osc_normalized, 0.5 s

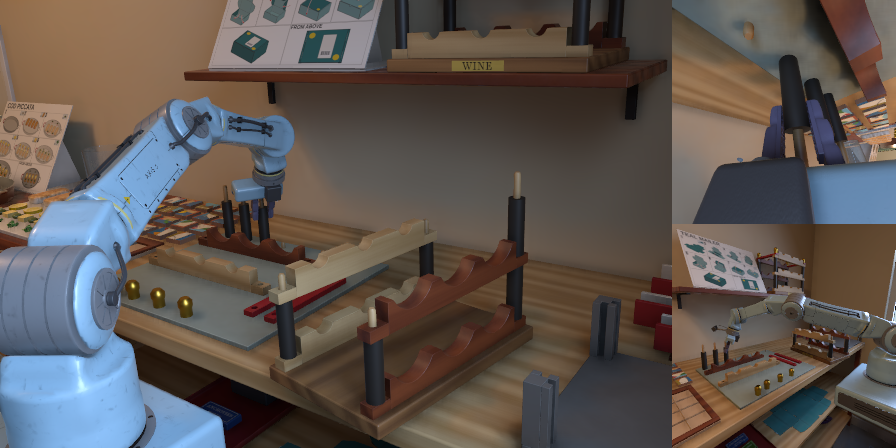R 744 350 82, 18 32 -93, -87 50 0, 23. Camera -258 -655 492, 74 60 -30, 61 -79 -6

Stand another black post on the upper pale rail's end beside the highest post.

[-0.003, -0.005, 0.099, 0.000, 0.000, 0.000, 1.00]
